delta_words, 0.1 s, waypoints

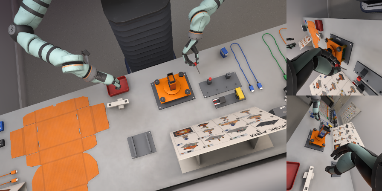R -268 883 371, 0 100 1, 96 0 -29, 32, tips 13 17 105, 21 61 105, 5 62 105. L 91 994 506, 40 66 -64, 92 -28 28, 6, tips 13 -30 105, 20 -49 105, 5 -48 105. Base. Camera 1124, -14 93 33, 99 15 0

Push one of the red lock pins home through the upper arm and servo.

R right 0 close 1t500499500i500499500m501501500 L left 88 down 2 away 16 tipnear 20 cw 13 tipright 19 close 6t500493498i499503500m501504499 B500499500
